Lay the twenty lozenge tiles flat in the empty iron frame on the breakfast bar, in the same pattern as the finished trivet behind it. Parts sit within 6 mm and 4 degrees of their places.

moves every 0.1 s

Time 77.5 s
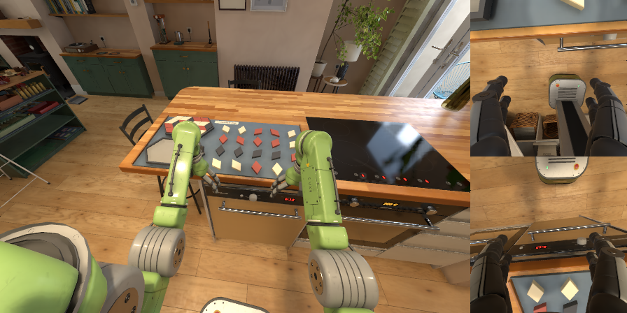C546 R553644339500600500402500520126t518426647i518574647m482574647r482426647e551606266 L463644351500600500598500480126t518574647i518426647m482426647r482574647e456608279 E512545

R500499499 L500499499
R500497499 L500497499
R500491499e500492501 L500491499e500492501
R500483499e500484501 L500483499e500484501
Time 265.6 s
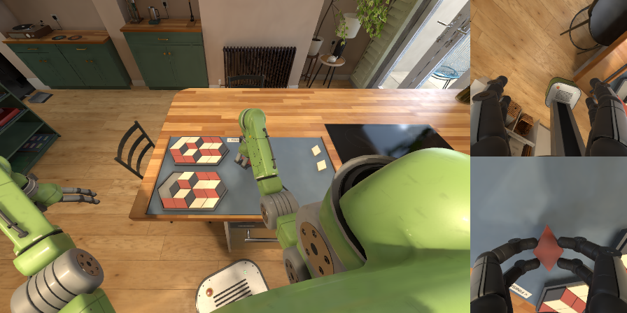C554 R511665363501600500433501426026t518478631i518520631m482520631r482479632e530625292 L363642297500600500575500567126t518574647i518426647m482426647r482574647e417605248 E475553

R452500480500497501500e486498495
R453500480500497501500e485501497
R453499481500496501500e484501499
R453499481499496501500e483499500
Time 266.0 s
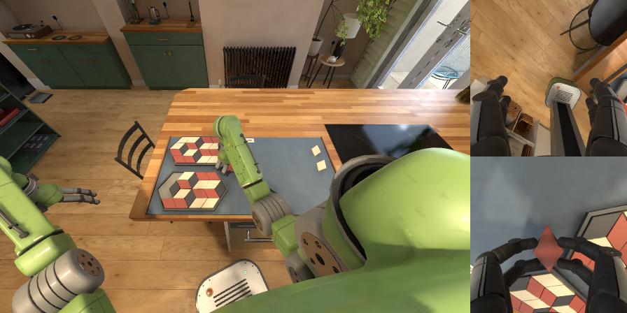C554 R490665355500600500436501423026t518478631i518520631m482520631r482479632e524625289 L363643297500600500575500567126t518574647i518426647m482426647r482574647e417605248 E475553

R453499480499497501500
R453499480500497501500
R453499480500497501500
R453499480500497501500
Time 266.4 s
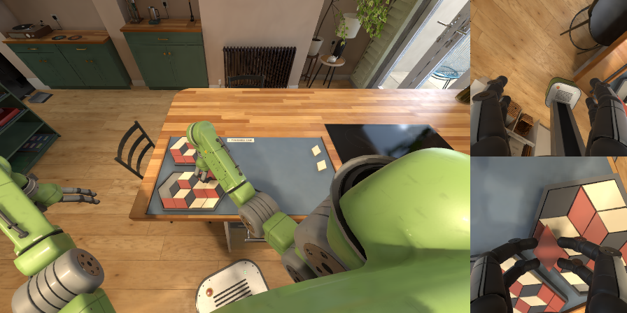C554 R469665347500600500440500420026t518478631i518520631m482520631r482479632e516625289 L363642297500600500575500567126t518574647i518426647m482426647r482574647e417605248 E475553

R453499480500496501500
R453499481500496501500
R453499481500497501500
R453500481500497501500
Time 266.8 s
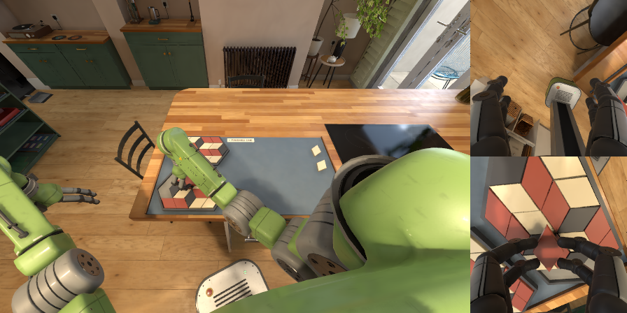C554 R448665338500600500444500417026t518478631i518520631m482520631r482479632e504623290 L363642297500600500575500567126t518574647i518426647m482426647r482574647e417605248 E475553

R453502481500497501500
R454504481500497501500
R460505483500497501500
R472505488500497501500
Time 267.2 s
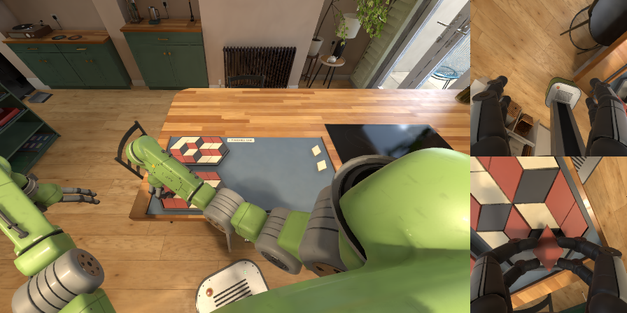C554 R428667330501600500448500414026t518478631i518520631m482520631r482479632e492620290 L363642297500600500575500567126t518574647i518426647m482426647r482574647e418605248 E475553

R485504494
R495502498
hold
hold
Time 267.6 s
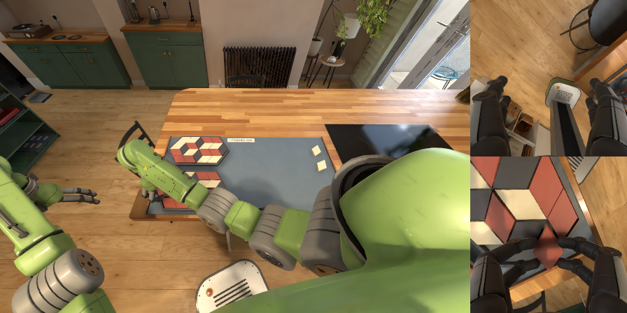C554 R423669328501600499450500414026t518478631i518520631m482520631r482479632e489619290 L363642297500600500575500567126t518574647i518426647m482426647r482574647e418605248 E475553

hold
hold
R500502499501501501500
R500505500501502501500
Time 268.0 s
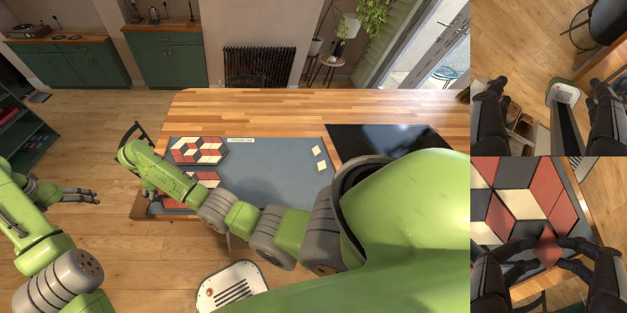C554 R423669329500600500449500414026t518478631i518520631m482520631r482479632e489619290 L363642297500600500575500567126t518574647i518426647m482426647r482574647e417605248 E475553

R501506500
R502505499
R503503498
R504501498
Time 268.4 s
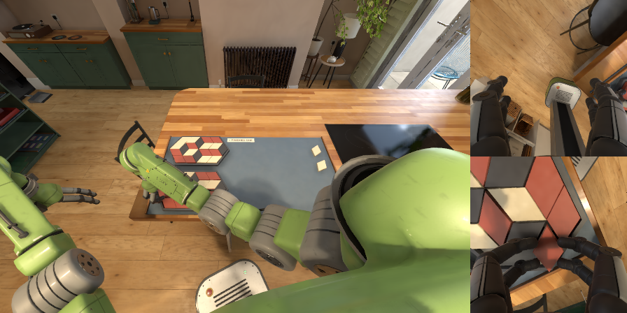C554 R423672328500600500448500415026t518478631i518520631m482520631r482479632e490621290 L363642297500600500575500567126t518574647i518426647m482426647r482574647e418605248 E475553

R504501498
R503502499
hold
hold
